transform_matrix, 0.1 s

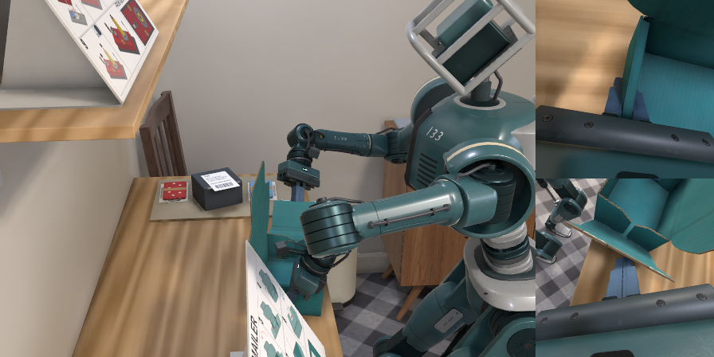R 412 -206 873, 1 72 -70, 74 46 49, 0. L 426 115 803, 53 -2 -85, -3 -100 0, 9. Base. Camera 325 1320 1670, 10 -90 -42, -100 -10 -2
right matrix: -0.673 0.740 0.008 0.412 0.518 0.464 0.719 -0.206 0.528 0.488 -0.695 0.873; gripper: 0.000
left matrix: 0.848 -0.035 0.528 0.426 -0.030 -0.999 -0.017 0.115 0.529 -0.001 -0.849 0.803; gripper: 0.009
base: 0.000 0.000 0.000

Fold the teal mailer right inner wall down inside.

right matrix: -0.781 0.624 0.006 0.409 0.449 0.556 0.699 -0.183 0.433 0.549 -0.715 0.891; gripper: 0.013
left matrix: 0.844 -0.030 0.536 0.427 -0.033 -0.999 -0.004 0.115 0.535 -0.014 -0.844 0.803; gripper: 0.004
